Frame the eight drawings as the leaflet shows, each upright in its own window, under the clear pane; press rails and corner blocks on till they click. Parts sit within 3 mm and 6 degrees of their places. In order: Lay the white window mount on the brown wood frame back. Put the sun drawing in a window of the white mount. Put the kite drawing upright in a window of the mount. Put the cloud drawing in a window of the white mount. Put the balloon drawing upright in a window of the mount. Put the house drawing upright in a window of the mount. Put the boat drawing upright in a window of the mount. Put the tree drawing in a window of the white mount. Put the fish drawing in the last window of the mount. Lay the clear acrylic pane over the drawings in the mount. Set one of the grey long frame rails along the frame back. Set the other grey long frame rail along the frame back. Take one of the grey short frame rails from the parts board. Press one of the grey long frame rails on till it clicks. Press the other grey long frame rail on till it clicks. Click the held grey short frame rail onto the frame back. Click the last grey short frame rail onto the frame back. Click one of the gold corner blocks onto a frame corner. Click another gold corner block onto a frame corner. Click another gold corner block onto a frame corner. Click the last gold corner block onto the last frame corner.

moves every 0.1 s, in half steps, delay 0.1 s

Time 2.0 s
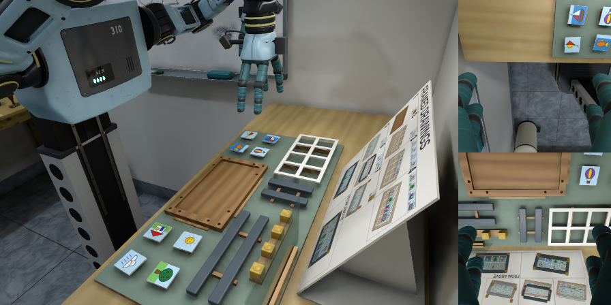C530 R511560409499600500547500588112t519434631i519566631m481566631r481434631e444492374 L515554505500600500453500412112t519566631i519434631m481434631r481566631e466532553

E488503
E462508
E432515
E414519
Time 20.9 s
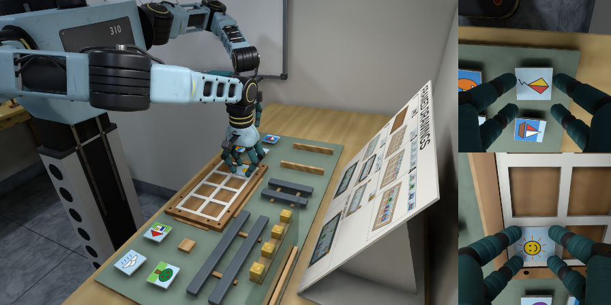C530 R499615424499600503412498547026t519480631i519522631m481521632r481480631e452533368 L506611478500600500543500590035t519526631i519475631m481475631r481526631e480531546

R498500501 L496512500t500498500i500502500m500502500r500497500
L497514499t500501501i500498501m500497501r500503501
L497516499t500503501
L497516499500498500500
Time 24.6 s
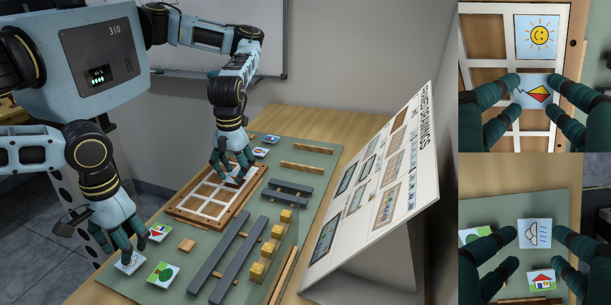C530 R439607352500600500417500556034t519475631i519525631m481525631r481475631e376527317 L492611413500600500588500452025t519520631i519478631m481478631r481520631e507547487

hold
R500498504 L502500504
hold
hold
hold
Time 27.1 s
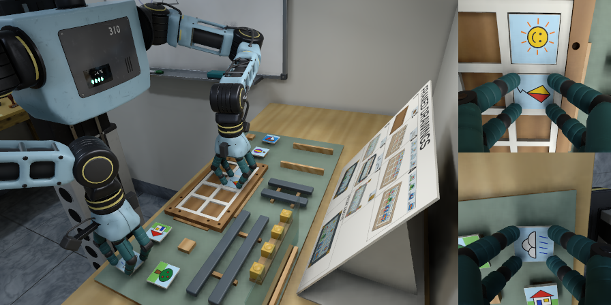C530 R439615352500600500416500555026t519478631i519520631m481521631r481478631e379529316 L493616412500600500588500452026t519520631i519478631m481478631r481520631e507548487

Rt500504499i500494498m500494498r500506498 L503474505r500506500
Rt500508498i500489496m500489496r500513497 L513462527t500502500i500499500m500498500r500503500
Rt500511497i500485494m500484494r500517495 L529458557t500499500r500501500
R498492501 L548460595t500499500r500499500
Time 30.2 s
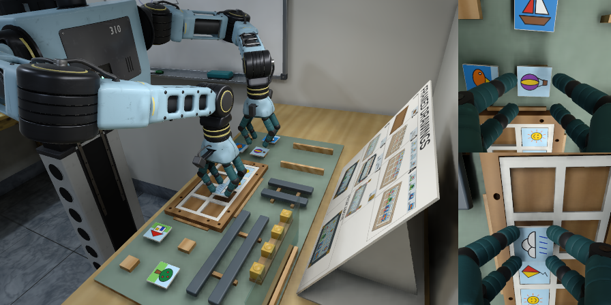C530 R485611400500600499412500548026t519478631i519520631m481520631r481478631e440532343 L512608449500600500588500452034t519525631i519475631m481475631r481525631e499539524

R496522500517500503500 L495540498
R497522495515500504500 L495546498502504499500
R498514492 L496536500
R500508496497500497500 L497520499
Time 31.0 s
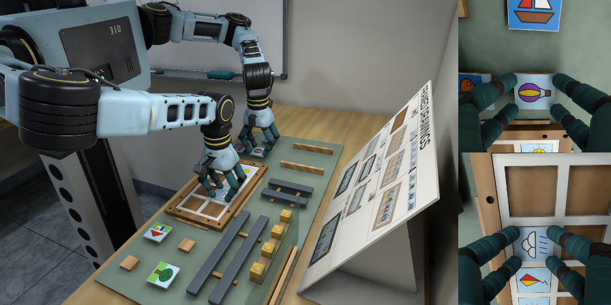C530 R485615400500600501412499548026t519478631i519520631m481520631r481478631e440534343 L512615449500600501587500450034t519525631i519475631m481475631r481525631e500541522

hold
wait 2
R498500501t500509497i500486495m500486495r500515495 Lt500496500i500505500m500505500r500495500
R498502501t500504498i500494497m500493497r500508497 L497500499
R498500501t500499499i500502499m500502499r500500499 Lt500496500m500505500
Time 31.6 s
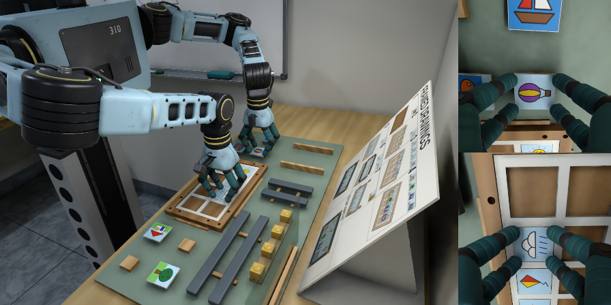C530 R485616400500600500412500548026t519478631i519520631m481520631r481478631e440534344 L512615449500600501587500450032t519524631i519476631m481475631r481524631e500541522

R497496499t500497500i500505500m500505500r500497500 Lt500496500i500505500m500505500r500495500
R497486499i500506500m500506500r500496500 Lt500496500m500505500r500495500
R494472496 Lt500499500i500501500m500501500r500499500
R475462479i500502500m500502500r500499500 Lt500496499i500507498m500507498r500494498
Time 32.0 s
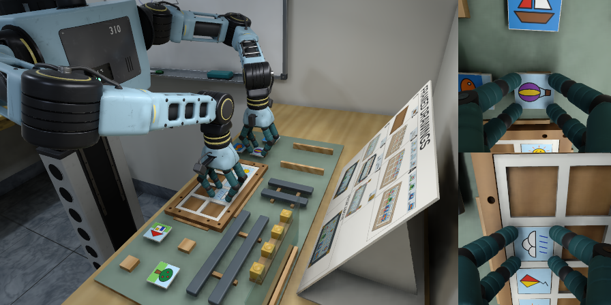C530 R485615400500600500412500548031t519476631i519523631m481523631r481476631e440534344 L512615449500600500587500450026t519521631i519479631m481479631r481521631e500541522

R451456456500498500500e459466449 L497500499t500492497i500513496m500513496r500488496
R421456424e428460421 L497494499t500490496i500516494m500516494r500485494
R396458403500496500500e398460408 L496484495500498500500e502498499
R381462390501496502500e372464403 L485476478500480500500e510492484
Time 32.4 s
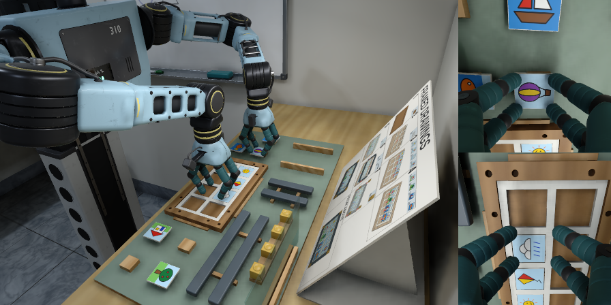C530 R479609395501600500412500547034t519475631i519525631m481525631r481475631e435529337 L512615449500600500587500450025t519521631i519479631m481479631r481521631e500541522

R372466385501496502500 L473472455500456500500r500485495
R370472384499496503500 L461476434499424498500
R373480387499496503500 L455482422499400498500
R389492402499496503500 L453488418500384500500
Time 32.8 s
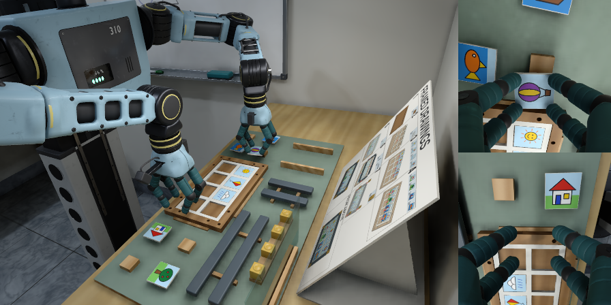C530 R460603376501600501411501545034t519475631i519525631m481525631r481475631e412524321 L509611444500600500595500468025t519521631i519479631m481479631r481521631e502541518

R409502423 L454490420500378500500
R442504452 L455492422498376501500
R469504477 L456494423497374499500e512524420
R488502492 L458496423497374499500
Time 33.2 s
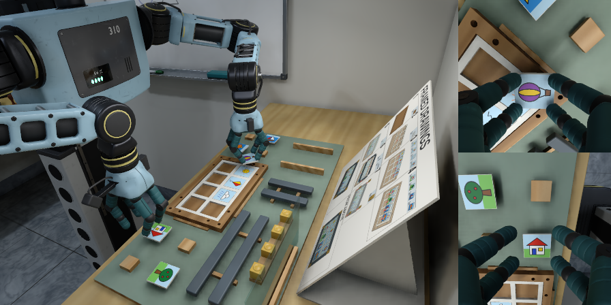C530 R445602362501600501410501544034t519475631i519525631m481525631r481475631e388525316 L502609430500600501595500532025t519521631i519479631m481479631r481521631e505546506

L459498424500374500500
L457498425500374500500
L454496424498374501500
L454498424497374499500
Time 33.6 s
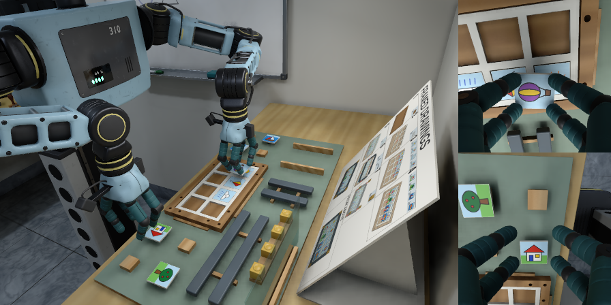C530 R444603361500600500410500544034t519475631i519525631m481525631r481475631e386526316 L495609418500600501551499586025t519521631i519479631m481479631r481521631e506550493

L457498425497374499500
L457500425499374498500
L457502425499374498500e474526420
L456504423499374498500
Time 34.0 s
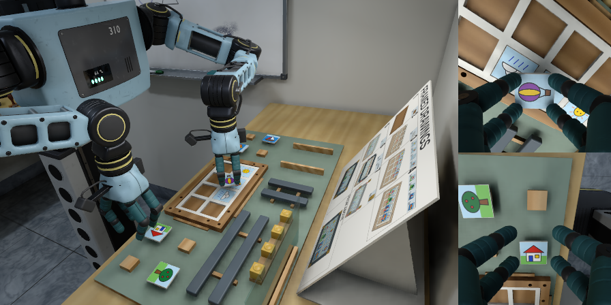C530 R444603361500600500410500544034t519475631i519525631m481525631r481475631e386526316 L488609405500600501484499599025t519521631i519479631m481479631r481521631e503556480

L456506423497378499500
L459510431497394499500
L465514443497416499500
L477512464497448499500
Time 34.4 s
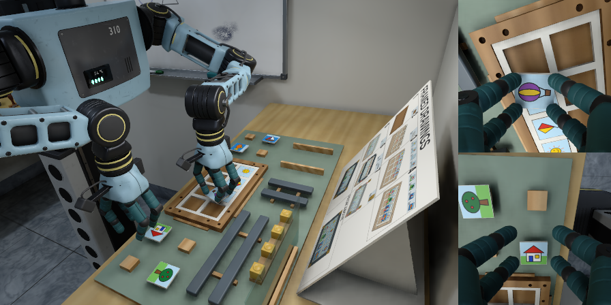C530 R444603361500600500410500544034t519475631i519525631m481525631r481475631e386526316 L481610393500600501426499567025t519521631i519479631m481479631r481521631e498560467

L488506484
hold
hold
hold
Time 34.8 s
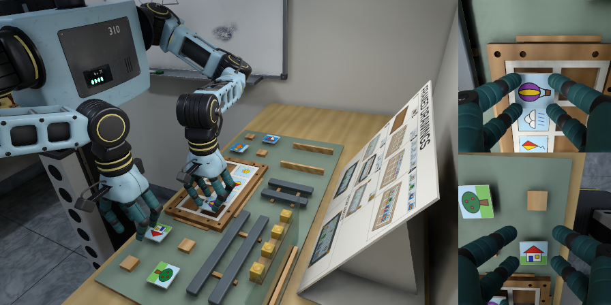C530 R444603361500600500410500544034t519475631i519525631m481525631r481475631e386526316 L479611388500600501412499548025t519521631i519479631m481479631r481521631e495562462

hold
hold
hold
R502498504 L502500504
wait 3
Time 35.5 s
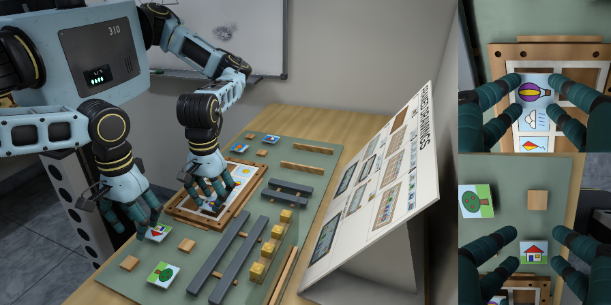C530 R444603361500600500410500544034t519475631i519525631m481525631r481475631e386526316 L479612388500600500412500548026t519521631i519479631m481479631r481521631e495562463

L499498503
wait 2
L499512503509498500500
L499522503515498504500
L499522498515498504500
L501514497507500501500
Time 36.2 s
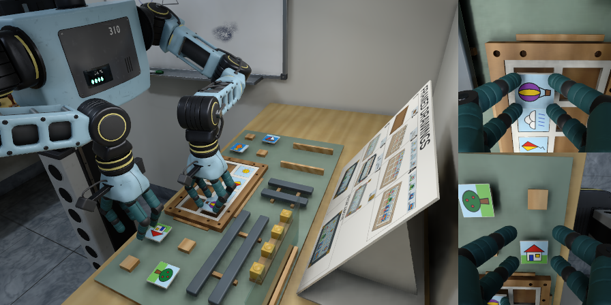C530 R444603361500600500410500544034t519475631i519525631m481525631r481475631e386526316 L479613388499600504412498548026t519521631i519479631m481479631r481521631e494562461

L500508500495500498500
L500506504487500495500
L499504507485500496500
hold
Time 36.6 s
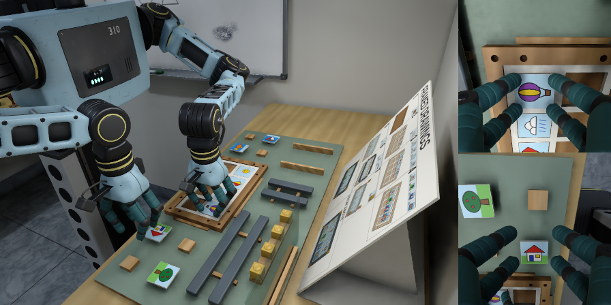C530 R444603361500600500410500544034t519475631i519525631m481525631r481475631e387526316 L479615387499600504412497547026t519521631i519479631m481479631r481521631e493562461

hold
hold
hold
hold
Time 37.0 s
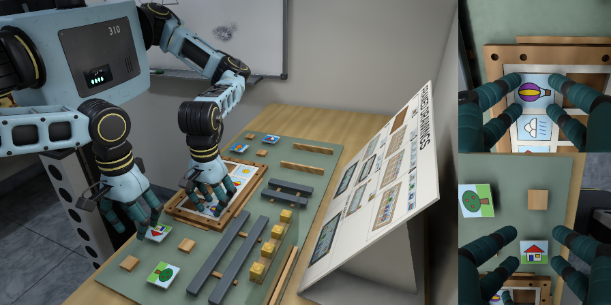C530 R444603361500600500410500544034t519475631i519525631m481525631r481475631e386526316 L479615388500600500412500548026t519521631i519479631m481479631r481521631e494563463

L499502503t500491497i500514495m500514495r500486495
Lt500496499i500507498m500507498r500493498
Lt500502500i500499499m500499499r500501499
R501500506 L499498503t500504500i500496500m500496500r500504500
R513504527 L499488503t500505500i500495500m500495500r500505500
R523510549e569494506 L501474506
R529522559e586496509 L515468528r500502500
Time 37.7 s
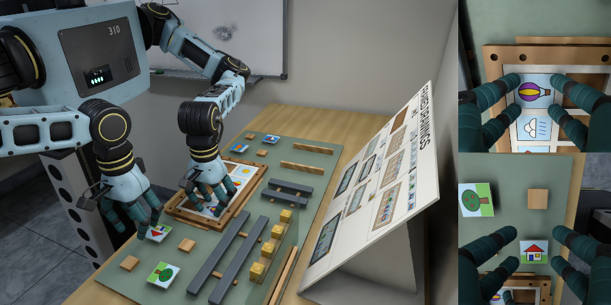C530 R444603362500600500410500544034t519475631i519525631m481525631r481475631e388526316 L479615388500600500412500548031t519524631i519477631m481477631r481524631e494563463

R528530555500498500500 L530466556t500500501i500499500m500499500
R518526540 L550472594500502500500e540486587
L561476617t500499500
L571480635
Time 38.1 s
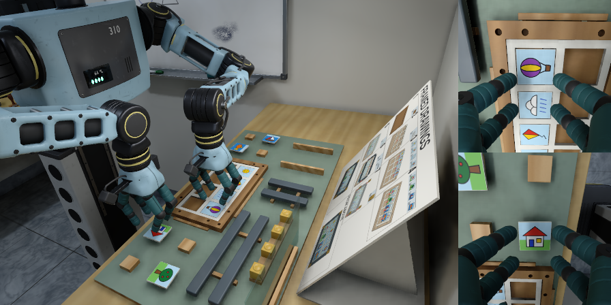C530 R449607370499600500410499543034t519475631i519525631m481525631r481475631e401526318 L483610395500600500412501548035t519526631i519474631m481474631r481525631e498562470

L573482640503502501500m500501500
L575486644503504501500
L575488644
L577490643
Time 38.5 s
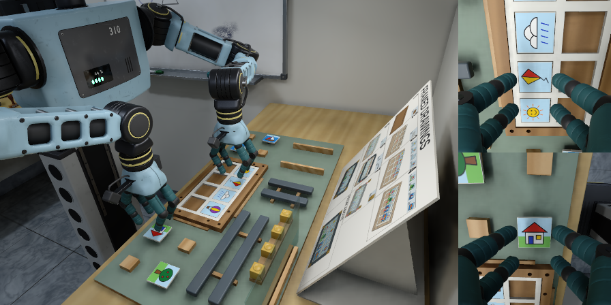C530 R449608371500600500410500543034t519475631i519525631m481525631r481475631e402526318 L494607416500600499413501549034t519525631i519474631m481475631r481525631e502559492

L577492643502502499500
L577494643502502499500e472444630
L575494644502504499500
L575496644
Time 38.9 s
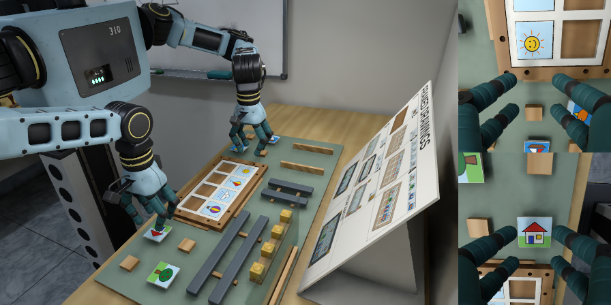C530 R449608372500600500410500543034t519475631i519525631m481525631r481475631e402526318 L507606439500600499414501551034t519525631i519474631m481475631r481525631e500552515

L572500638
L562506621503502501500
L551510596
L530508561
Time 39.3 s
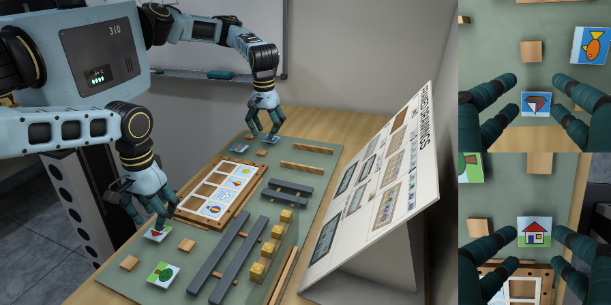C530 R449608372500600500410500543034t519475631i519525631m481525631r481475631e402526318 L519606461500600499415500552034t519525631i519474631m481475631r481525631e492543532

hold
hold
L499500503
hold
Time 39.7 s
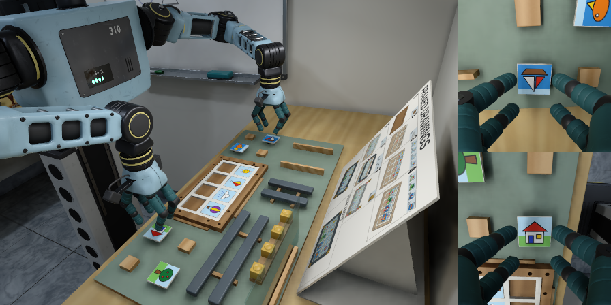C530 R449608372500600500410500543034t519475631i519525631m481525631r481475631e402526318 L523607468500600500415500552034t519525631i519474631m481475631r481525631e489540536

hold
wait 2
R497500499 L497498497
hold
hold
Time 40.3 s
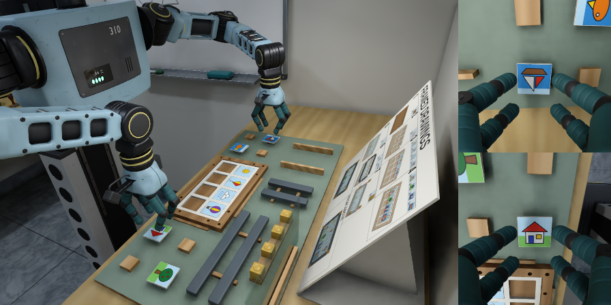C530 R449608372500600500410500543034t519475631i519525631m481525631r481475631e402526318 L523607468500600500415500552034t519525631i519474631m481475631r481525631e489540536

hold
hold
R497520499500502500500
R497540499
R497546499
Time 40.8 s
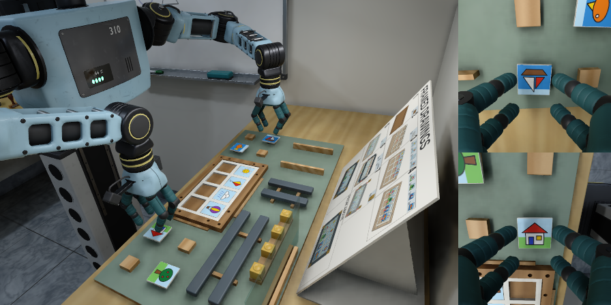C530 R449609371500600500410500543034t519475631i519525631m481525631r481475631e402526318 L523607468500600500415500552034t519525631i519474631m481475631r481525631e489540536

R497536499499502498500
R497522499
hold
hold
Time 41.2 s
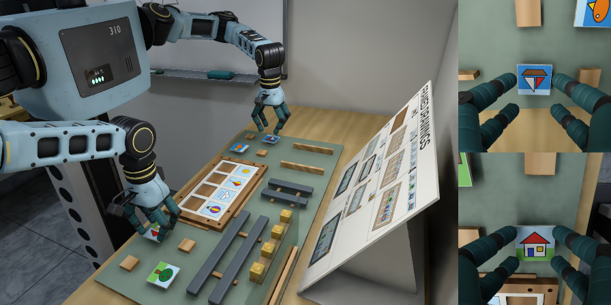C530 R449615371500600500410500544034t519475631i519525631m481525631r481475631e403529318 L523607468500600500415500552034t519525631i519474631m481475631r481525631e489540536

hold
hold
Rt500504500i500496500m500495500r500505500
hold
Rt500504500i500496500m500495500
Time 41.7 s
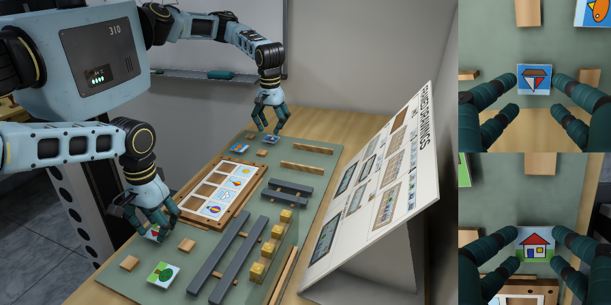C530 R449615371500600500410500544031t519477631i519524631m481524631r481477631e403530318 L523607468500600500415500552034t519525631i519474631m481475631r481525631e489540536

Rt500504500i500496500m500495500r500505500
Rt500504500i500496500m500495500r500499500
Rt500501500i500499500m500499500r500501500
Rt500504499i500494498m500493498r500507498
Rt500508497i500488496m500488496r500513496
Rt500510496i500485494m500484494r500516494
Ri500485495
R497496499
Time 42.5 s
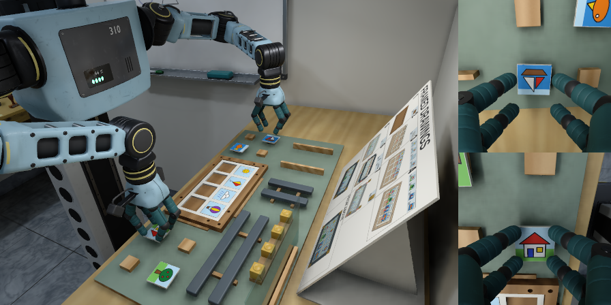C530 R449615371500600500410500544026t519479631i519521631m481521631r481479631e403530318 L523607468500600500415500552034t519525631i519474631m481475631r481525631e489540536

R497488499
R507480515500492500500r500516495
R524474542500478500500
R547474578500454500500e597488534
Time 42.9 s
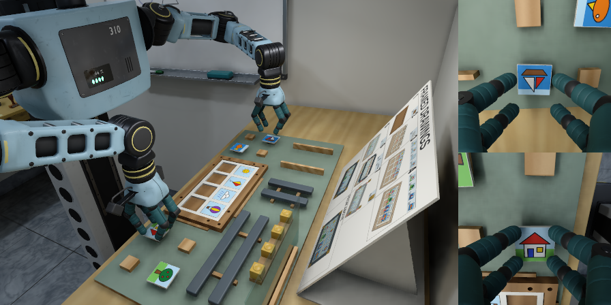C530 R449614371500600500410500544026t519479631i519521631m481521631r481479631e403529318 L523607468500600500415500552034t519525631i519474631m481475631r481525631e489540536

R568476610500428500500e632488558
R580482631500408500500e650492581
R586486643500394500500
R586490648500388500500
